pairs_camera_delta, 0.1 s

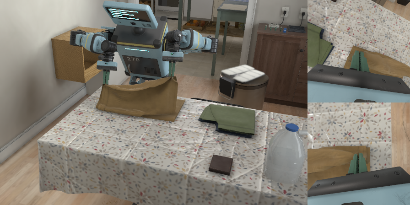R -280 -118 1938, -8 100 -1, -99 -8 9, 4. L 97 -154 1814, -7 100 -5, -99 -7 10, 3. Base. Camera 1690, 2 -89 -45

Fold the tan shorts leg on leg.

R: position x=+1 y=+1 z=-1 rotation rx=+0.1 ry=-0.1 rz=+0.0 grip=-2 | L: position x=+1 y=+1 z=-1 rotation rx=+0.1 ry=-0.1 rz=+0.0 grip=-3 | base forward=-16 left=-17 turn_left=+1.5
